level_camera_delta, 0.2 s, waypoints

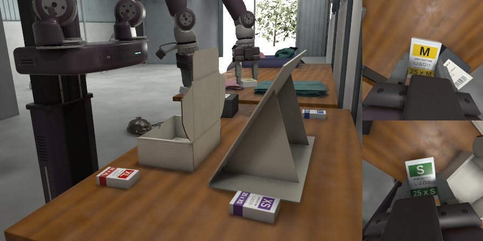R 29 186 1035, 9 99 6, 40 2 -92, 53. L 244 190 1224, 2 99 -17, -100 1 -9, 53. Base. Camera 330, -1 27 96, 100 4 0

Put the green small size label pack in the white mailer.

R501500500500501499492 L500500499500499500492 B435416502
